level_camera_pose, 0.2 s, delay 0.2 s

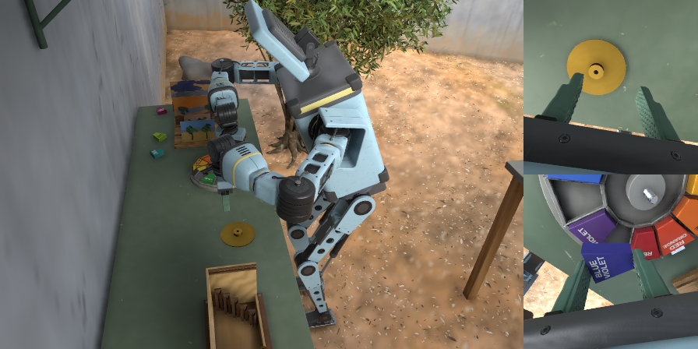R -122 983 1445, 7 97 22, -96 0 29, 49. L -128 930 1080, -1 100 0, -14 0 99, 62. Base. Camera 1071, -1 61 80, 100 1 0
R470746611507597522404500529049 L468733520499600500486500599062 B500500500

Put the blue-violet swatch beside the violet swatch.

R470752596508597522407500536038 L468732520499600500486500599062
